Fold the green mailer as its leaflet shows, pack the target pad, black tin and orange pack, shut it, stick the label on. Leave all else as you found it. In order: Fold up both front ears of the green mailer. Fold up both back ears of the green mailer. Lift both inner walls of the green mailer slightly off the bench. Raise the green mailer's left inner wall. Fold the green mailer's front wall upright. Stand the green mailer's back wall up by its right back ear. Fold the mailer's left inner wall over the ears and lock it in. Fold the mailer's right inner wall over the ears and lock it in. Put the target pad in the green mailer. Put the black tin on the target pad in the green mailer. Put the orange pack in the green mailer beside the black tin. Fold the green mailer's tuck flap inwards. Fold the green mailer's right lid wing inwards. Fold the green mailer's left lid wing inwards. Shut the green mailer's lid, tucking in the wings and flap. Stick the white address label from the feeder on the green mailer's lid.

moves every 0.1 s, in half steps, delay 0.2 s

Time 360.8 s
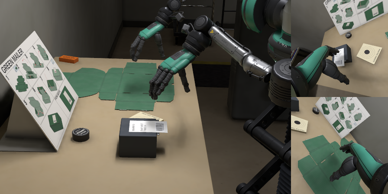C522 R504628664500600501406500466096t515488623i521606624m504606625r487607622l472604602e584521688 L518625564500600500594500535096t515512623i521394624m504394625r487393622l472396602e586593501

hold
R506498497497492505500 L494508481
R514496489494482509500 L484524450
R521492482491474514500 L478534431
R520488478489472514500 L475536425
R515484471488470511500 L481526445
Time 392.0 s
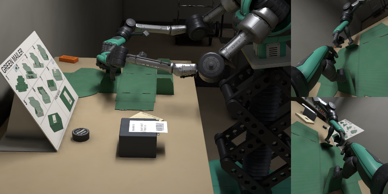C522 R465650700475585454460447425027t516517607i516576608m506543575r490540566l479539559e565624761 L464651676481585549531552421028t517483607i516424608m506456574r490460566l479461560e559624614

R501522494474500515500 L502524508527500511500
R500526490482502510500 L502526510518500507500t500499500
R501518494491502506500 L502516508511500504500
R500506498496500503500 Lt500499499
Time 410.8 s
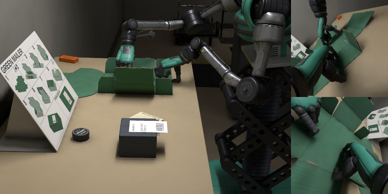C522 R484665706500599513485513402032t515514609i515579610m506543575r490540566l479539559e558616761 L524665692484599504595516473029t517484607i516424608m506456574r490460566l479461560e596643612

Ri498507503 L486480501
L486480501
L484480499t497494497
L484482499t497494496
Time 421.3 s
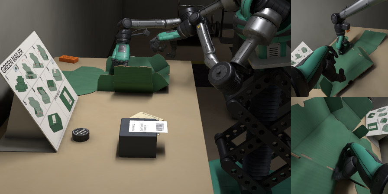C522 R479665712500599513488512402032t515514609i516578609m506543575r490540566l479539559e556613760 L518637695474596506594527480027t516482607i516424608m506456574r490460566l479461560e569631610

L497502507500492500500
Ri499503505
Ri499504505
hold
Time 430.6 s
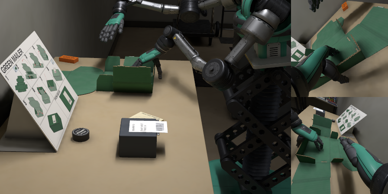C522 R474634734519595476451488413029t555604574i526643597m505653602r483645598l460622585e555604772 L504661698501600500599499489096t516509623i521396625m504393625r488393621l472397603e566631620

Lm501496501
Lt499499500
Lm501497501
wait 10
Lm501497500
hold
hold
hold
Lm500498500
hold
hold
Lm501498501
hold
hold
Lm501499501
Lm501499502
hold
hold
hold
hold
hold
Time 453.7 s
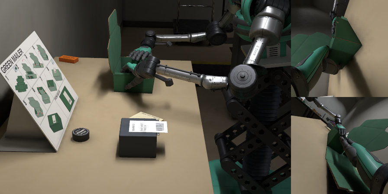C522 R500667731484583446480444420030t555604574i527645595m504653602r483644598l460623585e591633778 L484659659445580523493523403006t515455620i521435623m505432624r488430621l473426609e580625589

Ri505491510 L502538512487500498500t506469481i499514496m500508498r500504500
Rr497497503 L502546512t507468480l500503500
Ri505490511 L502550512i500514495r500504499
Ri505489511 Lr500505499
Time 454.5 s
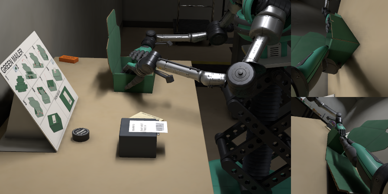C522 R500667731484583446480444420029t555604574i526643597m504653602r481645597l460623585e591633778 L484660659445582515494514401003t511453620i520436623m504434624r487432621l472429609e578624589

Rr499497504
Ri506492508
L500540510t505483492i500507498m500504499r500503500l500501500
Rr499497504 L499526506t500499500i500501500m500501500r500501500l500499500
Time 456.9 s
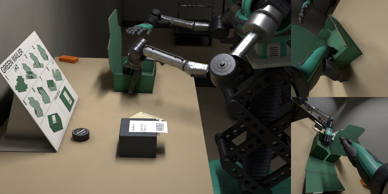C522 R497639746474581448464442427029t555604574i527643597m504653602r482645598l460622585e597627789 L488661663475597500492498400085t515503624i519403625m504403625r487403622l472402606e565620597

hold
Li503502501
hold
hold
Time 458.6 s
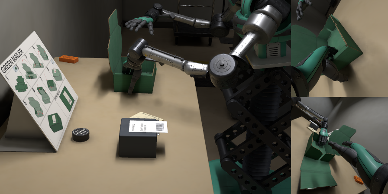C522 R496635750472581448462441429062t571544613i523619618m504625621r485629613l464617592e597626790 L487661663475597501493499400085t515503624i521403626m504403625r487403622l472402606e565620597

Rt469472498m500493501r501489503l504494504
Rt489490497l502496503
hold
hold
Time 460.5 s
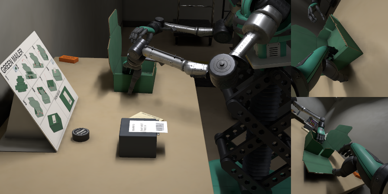C522 R497648757461568438465427442058t515513624i521584625m504588625r487586621l472587609e601633783 L487661663475597501493499400085t515503624i521403625m504403625r487403622l472402606e565620597

R498528509489504506500 Li502503502
R498522502489504506500
R497518496491504506500
R497512484494502503500
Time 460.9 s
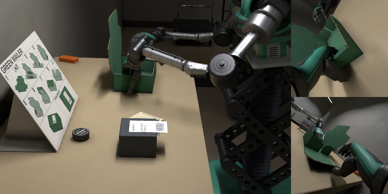C522 R497654759456560433467420450060t515509624i521584625m504585625r487585621l472587609e600636779 L487661663475597501493499400085t515503624i521403626m504403625r487403622l472402606e565620597

R495506473
R493498467
R493488467 Li503502500
R494468471502500498500e512500508
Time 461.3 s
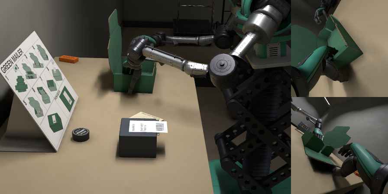C522 R496655753454558432468418452060t515509624i521584625m504585625r487585621l472587609e601638775 L487661663475597501493499400085t515503624i521403626m504403625r487403622l472402606e565620597

R495448474505500495500
R495436474507500495500 L502524498490500500500i503503500
R494436469509500494500t500501500
R492440461511500492500
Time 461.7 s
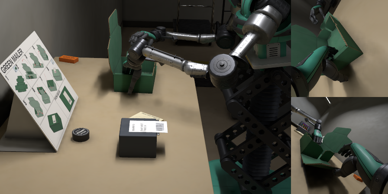C522 R495645747456561434466421449061t515508624i521584625m504585625r487585621l472587609e603637778 L487661663475597501493499400085t515503624i521403625m504403625r487403622l472402606e565620597

R492446451511498492500t500502500
R491452443509498494500t500503500
R490458439507500495500
R489466435505500495500
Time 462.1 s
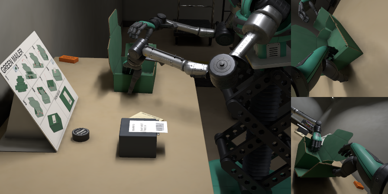C522 R494633737460568439463427443061t514508624i521584625m504585625r487585621l472587609e601634782 L487661663475597500493498400085t515503624i521403625m504403625r487403622l472402606e565620597

R491472433t501503500
R490482431
R490490431
R491498433
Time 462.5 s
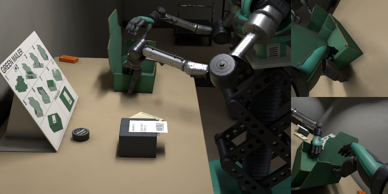C522 R493626723461571441461429441060t514509624i521584625m504585625r487585621l472587609e597633781 L487661663475597500493498400085t515503624i521403625m504403625r487403622l472402606e565620597

R492502440
R495504462t502502500
R496502491
R498500521t501501500 Li503503502
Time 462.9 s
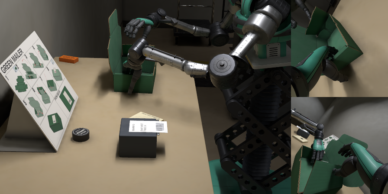C522 R492626711461571441461429441059t515510624i521584625m504585625r487585621l472587609e593635777 L487661663475597500493499400085t515503624i521403625m504403625r487403622l472402606e565620597

R499496549
R504498571
R508500582t500499500 Li503504501
R511504588500498500500
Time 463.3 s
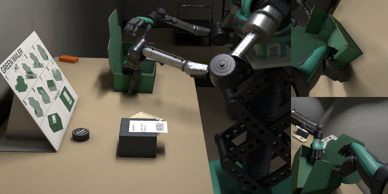C522 R492625717461571441461429441058t516511624i521584625m504585625r487585621l472587609e594634779 L487661663475597500493499400085t515503624i521403626m504403625r487403622l472402606e565620597

R513510589500496500500
R519518586502494500500t500499500
R522524583502490500500e519486525 Li503503500
R520526571502488500500
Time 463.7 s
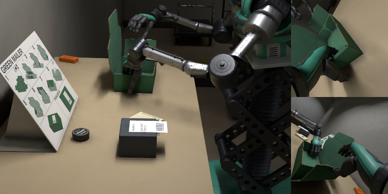C522 R496627739462571440463429440059t515510624i521584625m504585625r487585621l472587609e601632785 L487661663475597501493499400085t515503624i521403626m504403625r487403622l472402606e565620597

R517524556502490500500
R510516533
hold
hold
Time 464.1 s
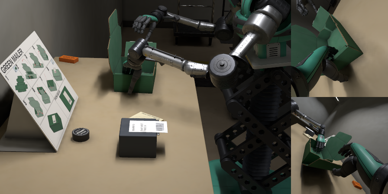C522 R501631751466571438467430437059t515510624i521584625m504585625r487585621l472587609e603630788 L487661663475597500493499400085t515503624i521403625m504403625r487403622l472402606e565620597

hold
R498526519505500503500
R499550537509500506500
R497564537512500508500
R495568525514500508500 Li503504501
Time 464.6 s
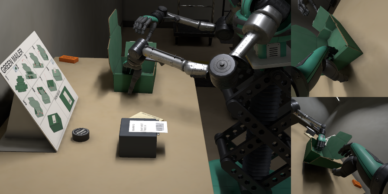C522 R501635754465572440468431435059t515510624i521584625m504585625r487585621l472587609e604630788 L487661663475597500493499400085t515503624i521403625m504403625r487403622l472402606e565620597

R491562508513500506500
R488546490511498506500
R489516474
R491490463502500502500
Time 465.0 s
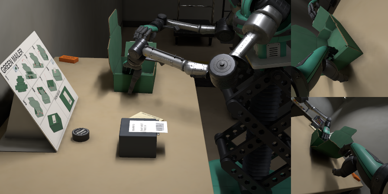C522 R500648758461575447472435429059t515510624i521584625m504584625r487585621l472587609e603632786 L487661663475597500493499400085t515503624i521403625m504403625r487403622l472402606e565620597

R491472455503500504500
R490464449503500506500
R487464445504500509500e496500499
R486468442504498511500
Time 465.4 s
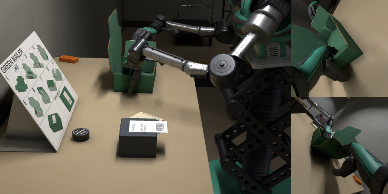C522 R499645749459575449475437427059t515510624i521584625m504584625r487585621l472587609e603632785 L487661663475597500493499400085t515503624i521403625m504403625r487403622l472402606e565620597

R486480440504498511500
R485492436504498509500i500501500
R485500434504500509500
R485502434506500509500
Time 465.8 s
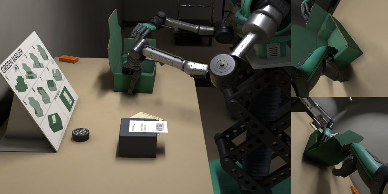C522 R496639736453574451481438424059t515510624i521583625m504584625r487585621l472587609e601634782 L487661663475597500493498400085t515503624i521403625m504403625r487403622l472402606e565620597

R486506438510498510500
R483510446515498513500
R482522459522498516500i501502500
R484532471529498515500
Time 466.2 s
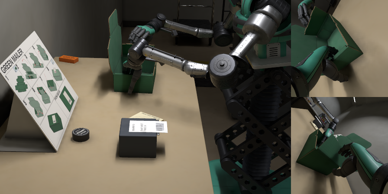C522 R493640723448573455486441420059t515510624i521583625m504584625r487585621l472587609e598635778 L487661663475597500493499400085t515503624i521403625m504403625r487403622l472402606e565620597

R488534480534500510500 Li503504501
R491532487535504503500
R493522495522504500500
hold
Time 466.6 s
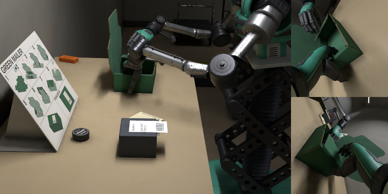C522 R490646717442576472492460409060t515510624i521585625m504584625r487585621l472587609e594634779 L487661663475597500493498400085t515503624i521403625m504403625r487403622l472402606e565620597

hold
Ri500499500
R496504501t500503500m500497500r500497500l500496500 Li503505501
R496516499504500499500t500505500m500495500r500495500l500493500
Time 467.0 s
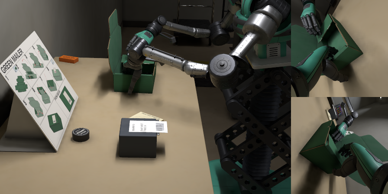C522 R490647717441578477490465407060t515510624i521586625m504584625r487585621l472587609e594634779 L487661663475597500493499400085t515503624i521403625m504403625r487403622l472402606e565620597

R497528496508500498500t500505500m500495500r500495500l500494500
R497532496510500498500t500504500m500495500r500495500l500494500
R495532497508500498500t500504500m500495500r500495500l500493500
R496526501m499500500r500495500l500494500
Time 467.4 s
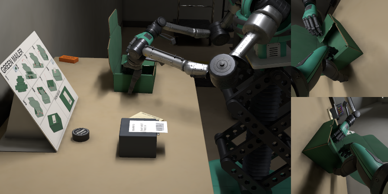C522 R490651717442579480490469405053t516514624i521586625m504579625r487580621l472580609e594634779 L487661663475597500493499400085t515503624i521403625m504403625r487403622l472402606e565620597

R497518507t499504500m500501500r500495500l500494500
R498514511r500495500l500494500
R498514511500500500500t500504500r500495500l501494500
R498512509498500500500t500504500r500495500l501495500
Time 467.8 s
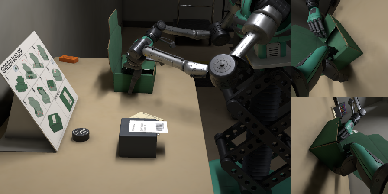C522 R490655718442579482490471405049t515518624i521585625m504579625r488574621l472572609e594634778 L487661663475597500493499400085t515503624i521403625m504403625r487403622l472402606e565620597

R498508509496500501500t500504500r501500500l500495500
R498506509494500499500t500504500m500499500r500500499l500496500 Li503505502
R498506509494500499500t500503500m500499500r500499500l500496500
R498504509t500503500m500499500r500499500l501500500
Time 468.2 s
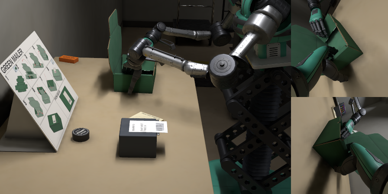C522 R490657719441578480491469405045t515523624i521586625m504580626r488574622l472565609e596635779 L487661663475597500493499400085t515503624i521403625m504403625r487403622l472402606e565620597

R498504509496500501500t500503500r500499500
R496504511494502499500t500503500
R496504511496502499500t500503500m500499499l500499500
Rt500499500r500502499l500503500 Li503506500
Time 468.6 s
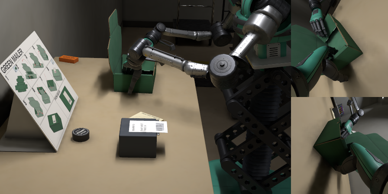C522 R490657719441578477492466406043t515526624i521586625m504582626r487576622l473566609e596635778 L487661663475597501493499400086t515503624i521403626m504403625r487403622l472402606e565620597

Rt501515496i499490500m500494499l500512500
Rt503532487i499480498m500489498r500499499 Li503507500
Rt505541479i499473496m501485497r501494499 Li502508501
R498498498498500500500t505534481i500481496m501489497l500501500
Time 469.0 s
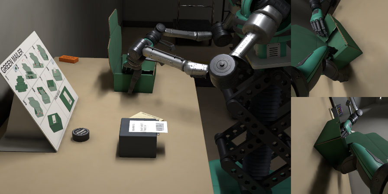C522 R490657721441577477491465407034t515532623i521582625m504580625r487578621l473575610e597635779 L487661663475597501493499400086t515503624i521402625m504403625r487403622l472402606e565620597

R499494494t506533482i500481496m500486497r500495500l500498500
Rm500487497r500494499 Li502506502
Rt506532482i499483495m500487496
Rt506533481r500494499l500498500
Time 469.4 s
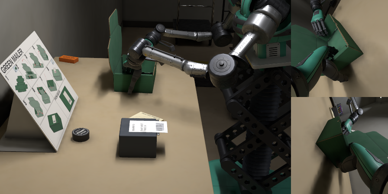C522 R490658722441578477490465407015t515541621i522571625m504572624r488574621l473578609e597635779 L487661664475597500492499400085t515503624i521404625m504403625r487403622l472402606e565620597

Rm500488496
Rl500498500
hold
Li503505501
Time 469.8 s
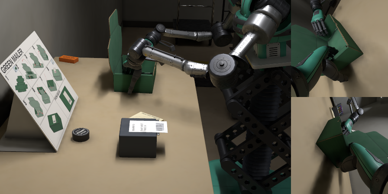C522 R490658722441578477490465407013t515542621i521569624m504571624r488573621l473576609e597635779 L487661664475597500493499400085t515503624i521404625m504403625r487403622l472402606e565620597

R498496492502500500500
R498504490512500500500
R498512488520498498500t507532482r500494499l500498500
R497520486524498497500
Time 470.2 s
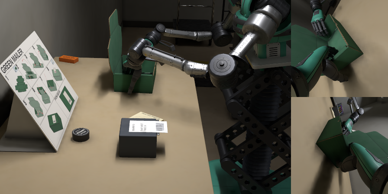C522 R490659722442579480490468406011t515543621i521568624m504570624r487572621l473575609e596634779 L487661663475597500493499400085t515503624i521404625m504403625r487403622l472402606e565620597

R498526488522500496500t507528483i499488497r501494499l500498500 Li503503501
R500532488518500497500t506528482i499488497m500494498l500498500
R500540488511498496500l500498500 Li503501501
R500548488l500498500
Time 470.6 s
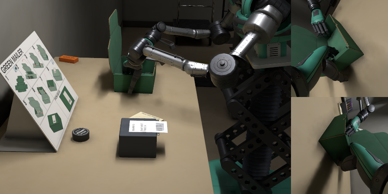C522 R490659722442581493489484402003t514547619i520565623m504567623r488569621l473573609e593633780 L488661663474597500493498400084t515503624i521406626m504403625r487403622l472402606e565620597

R499550486l500498500 Li504499500
hold
R498548488 Li504499500
Li504498500
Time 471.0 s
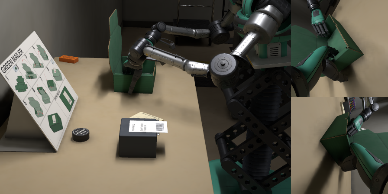C522 R490660722443582494489485402003t511548618i520565623m504567623r488569621l473572609e593633780 L488661663474597500493498400084t515503624i520406626m504403625r487403622l472402606e565620597

Rt509526484 Li505498500
Li505498499
Li505497499
R498542488 L498520498i505497500
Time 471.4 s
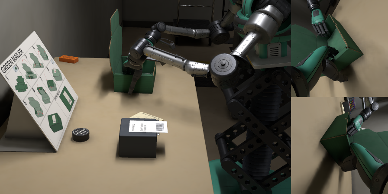C522 R490660722443582494489485402003t511548618i520565623m504567623r488569621l473572609e593633780 L488661663474597500493498400084t515503624i520405626m504403625r487403622l472402606e565620597

R498530492504498501500 L498510498
R497520494502500502500 L498498498
R498508498500500500500 L498486500
R494504491 L492480489
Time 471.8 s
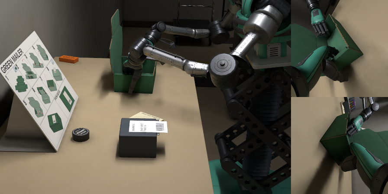C522 R490660722443582494489485402003t512548618i520565624m504567623r488569621l473572609e593633781 L488660663475597498493496400086t515503624i523402626m504403625r487403622l472402606e565619596

R484504472500500502500t508528483i500484494m501490497r500495499l500497500 L483486467498500500500i498501500
R477504456 L478498449i496501500
R475504446t508528483 L474502442500498500500
R475504444500498502500 L474502440
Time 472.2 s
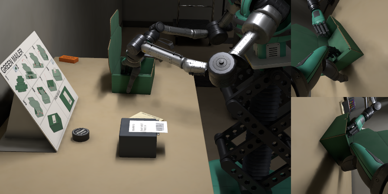C522 R487660717444582494489485402003t512549619i520566624m504567624r488569621l473572610e590633777 L485658656475597497493495400085t515503624i523403626m504403625r487403622l472402606e564617595

R475504446 L472500440
R473504446 L472500440500498500500
R473504444 L474502440
R475504444498498500500 L474502440
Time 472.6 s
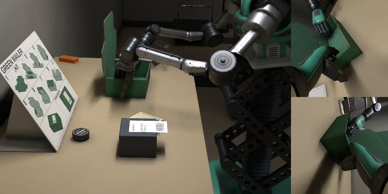C522 R481660706443582494490486402003t513549619i520566624m504568624r488569621l473571610e582634770 L479657644475597497494495400085t515503624i521403626m504403625r487403622l472402606e563615593

R475504444 L474502440498498500500
R473504446 L474502442
R473504446 L472502442
R475504446500498502500 L472502442500498500500
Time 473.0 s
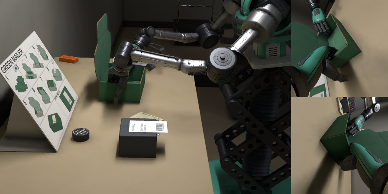C522 R476660695444582493491485401003t513549619i520566624m504568624r488569621l473571610e575633761 L474658630475597496495495400085t515503624i521403626m504403625r487403622l472402606e562612592

R475504444e464480472 L475502446
R475504446498498500500e460472483 L484502460
R476504450e465474478 L493500483
R484504462e479484478
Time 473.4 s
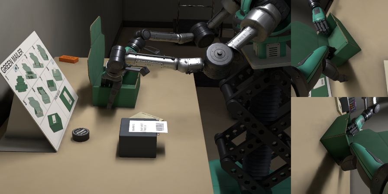C522 R470660683444582492492486401003t513549619i520566624m504568624r488569621l473571610e567628755 L469658619475597496496495400085t515503624i521403626m504403625r487403622l472402606e558609593

R492504481
hold
hold
hold
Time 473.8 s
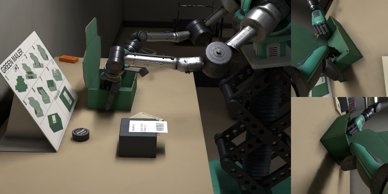C522 R468660679444582492493485401003t513549619i520566624m504568624r488569621l473571610e564626752 L468658619475597496496495400085t515503624i521403626m504403625r487403622l472402606e558608593

Rt507528482m500489496
hold
L502500498
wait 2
L500500500
hold
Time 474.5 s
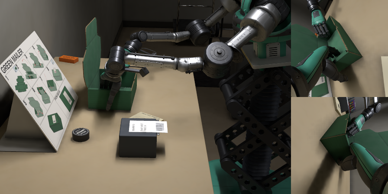C522 R468660679444582492493485401003t513549619i520566624m504568624r488569621l473571610e564626752 L469658619475597496496495400085t515503624i521403626m504403625r487403622l472402606e558608593

Rt505523486i501486495m500491497 L502498500500498500500
R500502500t502509496i500495499m500497499r500498500l500499500 L513480502504492497500
R500500500t500499500i499500500m500501500r500501500l500501500 L525456503507484496500
R500496500t500499500i499501500m500501500r500501500 L536438509511476496500e543498451
R500492500t500499500i500502500m500502500r500502500l500502500 L544428516513470493500
R500472500t500499500i500502500m500502500r500502500l500503500 L549426521515470493500
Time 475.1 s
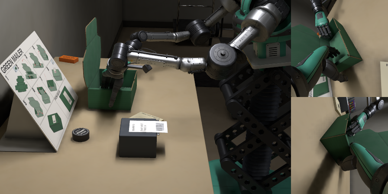C522 R468660678444582492493485401006t512547619i519568624m504569624r488570621l473572610e564626752 L473651619477597497505498400085t515503624i521403626m504403625r487403622l472402606e565609586

R500452500t500493501i500505500m500505500r500505500l500505500 L550428527515470493500
R506440499499506496500t501475504i501514501m500511501r500510500l500509500 L551430533515470493500
R515436501498516492500t502468504i501518501m500515501r500515500l499513499e491488514 L552432537515470493500
R529440513500522490500t502470503i501519501m500518501r500517500l500513499 L552436539515468493500
